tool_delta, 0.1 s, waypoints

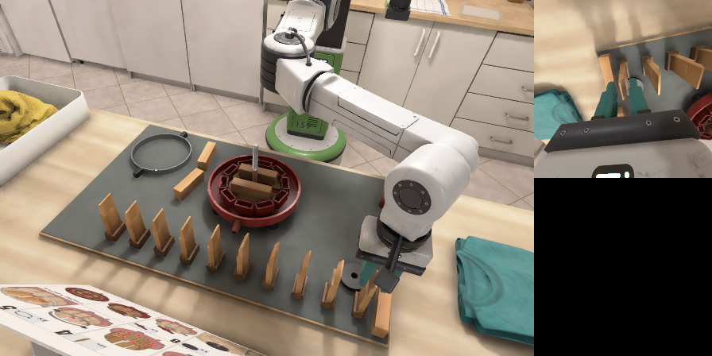R 204 496 287, 0 100 0, -95 0 30, 24. Base. Camera 614, 3 69 72, 100 -5 0

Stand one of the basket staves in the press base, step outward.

R500500506500500501500 B500500500
